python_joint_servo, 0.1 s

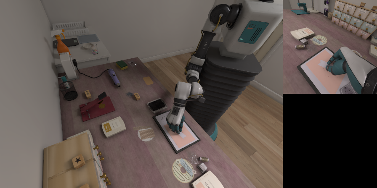R joints 13 5 97 9 -65 32, 543 -231 28, 15 37 -92, 92 -39 0, 0, tips 15 38 125, 16 56 126, 6 43 74, -10 40 66, -22 39 60. Torso joints 324. Camera 930 -350 635, -68 -18 -71, -31 95 5
arm.servo_j([0.226, 0.095, 1.701, 0.154, -1.128, 0.551])
arm.gripper.move(0.000)
arm.move_thumb(0.015, 0.038, 0.125)
arm.move_index(0.016, 0.056, 0.126)
arm.move_middle(0.006, 0.043, 0.074)
arm.move_ring(-0.010, 0.040, 0.066)
arm.move_little(-0.022, 0.039, 0.060)
torso.move(0.324)

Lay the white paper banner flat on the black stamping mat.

arm.servo_j([0.237, 0.096, 1.740, 0.153, -1.176, 0.558])
arm.move_index(0.016, 0.056, 0.125)
arm.move_middle(0.006, 0.044, 0.075)
arm.move_little(-0.021, 0.039, 0.060)
